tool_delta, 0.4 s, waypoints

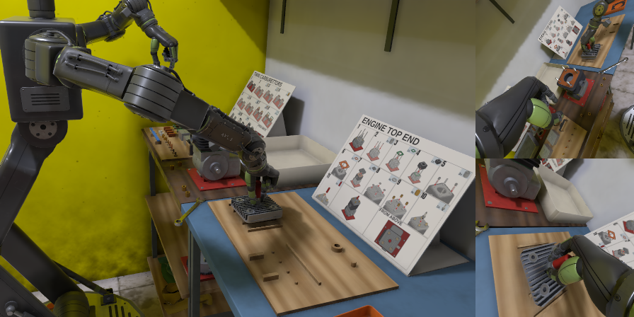R 73 499 1020, 1 100 2, 44 -2 90, 13, tips 15 33 124, 24 59 125, 6 62 125, -10 40 59, -21 40 54. L -232 205 1364, 0 100 0, -97 0 24, 10, tips 15 -29 124, 16 -65 125, 7 -44 74, -10 -41 66, -22 -39 60. Base. Camera 559, 2 35 94, 100 -4 0

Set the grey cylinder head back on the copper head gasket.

R499500471500500500487t502517494i498493498m500490496r500501497l500501498 L500499500500500500499t500500500i500500500m499501500l500500500 B500500500
